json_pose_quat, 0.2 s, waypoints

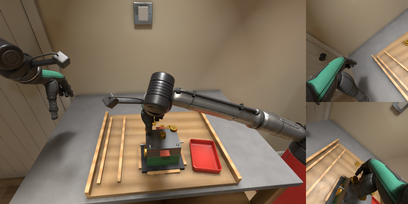R 507 -28 136, 0 0 -100, 100 1 0, 15, tips 15 26 124, 15 68 126, 6 43 75, -10 40 66, -22 39 59. L 563 241 206, 0 0 -100, -100 0 0, 96, tips 15 12 123, 21 -106 124, 4 -106 125, -13 -107 122, -28 -104 102. Base. Camera 152 -8 484, 82 -8 -57, -9 -100 1
{"right": {"position": [0.507, -0.028, 0.136], "rotation": [0.001, -0.704, -0.710, 0.000], "gripper": 0.015, "thumb": [0.015, 0.026, 0.124], "index": [0.015, 0.068, 0.126], "middle": [0.006, 0.043, 0.075], "ring": [-0.010, 0.040, 0.066], "little": [-0.022, 0.039, 0.059]}, "left": {"position": [0.563, 0.241, 0.206], "rotation": [0.000, 0.707, -0.707, 0.000], "gripper": 0.096, "thumb": [0.015, 0.012, 0.123], "index": [0.021, -0.106, 0.124], "middle": [0.004, -0.106, 0.125], "ring": [-0.013, -0.107, 0.122], "little": [-0.028, -0.104, 0.102]}, "base": [0.000, 0.000, 0.000]}

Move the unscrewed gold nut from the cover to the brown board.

{"right": {"position": [0.508, -0.028, 0.136], "rotation": [0.001, -0.704, -0.710, -0.001], "gripper": 0.013, "thumb": [0.015, 0.028, 0.124], "index": [0.015, 0.065, 0.126], "ring": [-0.010, 0.040, 0.067], "little": [-0.021, 0.039, 0.060]}, "left": {"position": [0.562, 0.241, 0.206]}}
